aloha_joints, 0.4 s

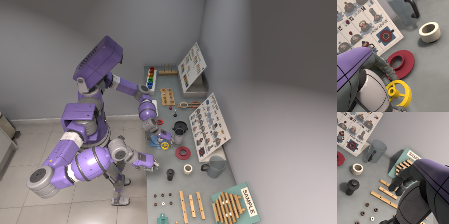R joints 92 112 -69 134 -92 66 -154, 292 -390 1192, 0 1 -100, 100 0 0, 56, tips 15 11 124, 24 82 125, 6 82 126, -10 40 66. L joints 66 9 -87 96 23 -86 83, 418 -101 949, 0 -1 -100, -100 8 0, 45, tips 15 -15 124, 24 -75 125, 6 -75 125, -10 -42 55. Torso joints 540. Base. Camera 314 -863 2070, 10 69 -72, 99 -10 4
[1.153, 0.149, -1.518, 1.682, 0.394, -1.501, 1.446, 0.47, 0.015, -0.015, 0.124, 0.024, -0.075, 0.125, 0.006, -0.075, 0.125, -0.010, -0.042, 0.055, 1.606, 1.946, -1.209, 2.330, -1.614, 1.152, -2.696, 0.58, 0.015, 0.011, 0.124, 0.024, 0.082, 0.125, 0.006, 0.082, 0.126, -0.010, 0.040, 0.066, 0.540, 0.000, 0.000, 0.000]

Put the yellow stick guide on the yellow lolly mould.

[1.161, 0.450, -1.481, 1.987, 0.441, -1.535, 1.435, 0.31, 0.016, -0.030, 0.122, 0.023, -0.067, 0.124, 0.006, -0.068, 0.124, -0.010, -0.042, 0.055, 1.605, 1.946, -1.208, 2.331, -1.616, 1.153, -2.695, 0.58, 0.015, 0.011, 0.124, 0.024, 0.082, 0.125, 0.006, 0.082, 0.126, -0.010, 0.040, 0.065, 0.540, 0.000, 0.000, 0.000]
